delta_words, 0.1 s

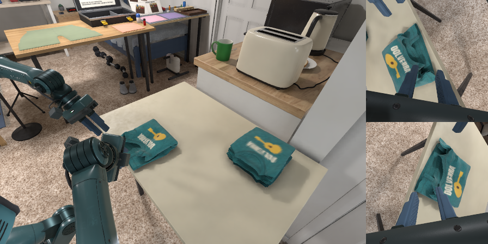R -169 455 342, 2 80 60, 14 -60 79, 32. L -271 460 462, 58 80 -16, -80 60 9, 32. Base. Camera 553, 2 67 74, 100 -3 0

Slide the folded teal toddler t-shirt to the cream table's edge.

R right 3 down 6 away 5 tipaway 5 cw 8 tipleft 4 L right 6 down 7 away 2 tipnear 5 ccw 7 tipright 4 B500500500
